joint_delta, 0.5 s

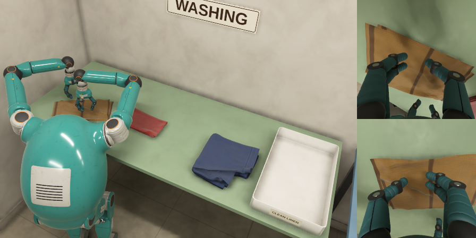R joints 129 39 -72 105 102 -94 -5, 422 32 73, 0 0 -100, -17 99 0, 37, tips 0 -27 146, 12 27 147, -12 27 146. L joints 134 63 -91 94 -72 85 -3, 551 147 71, 0 -1 -100, 50 -87 0, 37, tips 0 27 146, 12 -26 146, -12 -27 146. Torso joints 316. Base. Camera -1011 -591 1297, 75 4 -66, 8 -100 3

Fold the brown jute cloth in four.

R482545502474491489426497t500501500i500498501m500498501 L506565480535505497675497t500499500i500500500m500502500 B500500500
